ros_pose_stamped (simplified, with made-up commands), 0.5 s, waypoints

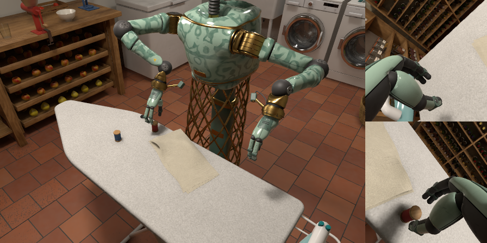R 339 -54 947, 0 0 -100, 99 13 0, 47, tips 12 10 104, 18 69 106, 3 70 105. L 345 384 1030, 7 1 -100, -99 -14 -7, 37, tips 12 -15 105, 18 -64 105, 3 -65 105. Camera 958 620 1618, -60 -52 -61, -65 76 0
right_pose: {position: {x: 0.3393, y: -0.0535, z: 0.9465}, orientation: {x: 0.658, y: 0.753, z: -0.001, w: 0.000}}
right_gripper: {position: 0.0471}
right_thumb: {thumb_x: 0.0122, thumb_y: 0.0097, thumb_z: 0.1044}
right_index: {index_x: 0.0177, index_y: 0.0693, index_z: 0.1055}
right_middle: {middle_x: 0.0031, middle_y: 0.0696, middle_z: 0.1054}
left_pose: {position: {x: 0.3453, y: 0.3838, z: 1.0300}, orientation: {x: -0.755, y: 0.655, z: -0.022, w: 0.027}}
left_gripper: {position: 0.0372}
left_thumb: {thumb_x: 0.0121, thumb_y: -0.0146, thumb_z: 0.1047}
left_index: {index_x: 0.0177, index_y: -0.0642, index_z: 0.1055}
left_middle: {middle_x: 0.0035, middle_y: -0.0647, middle_z: 0.1051}

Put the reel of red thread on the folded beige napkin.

right_pose: {position: {x: 0.3426, y: -0.0532, z: 0.9146}, orientation: {x: 0.658, y: 0.753, z: -0.001, w: 0.000}}
right_gripper: {position: 0.0378}
right_thumb: {thumb_x: 0.0132, thumb_y: 0.0177, thumb_z: 0.1044}
right_index: {index_x: 0.0177, index_y: 0.0653, index_z: 0.1055}
right_middle: {middle_x: 0.0031, middle_y: 0.0666, middle_z: 0.1054}
left_pose: {position: {x: 0.3452, y: 0.3834, z: 1.0303}, orientation: {x: -0.755, y: 0.654, z: -0.022, w: 0.027}}
left_gripper: {position: 0.0375}
left_thumb: {thumb_x: 0.0122, thumb_y: -0.0144, thumb_z: 0.1047}
left_index: {index_x: 0.0177, index_y: -0.0643, index_z: 0.1055}
left_middle: {middle_x: 0.0035, middle_y: -0.0652, middle_z: 0.1052}
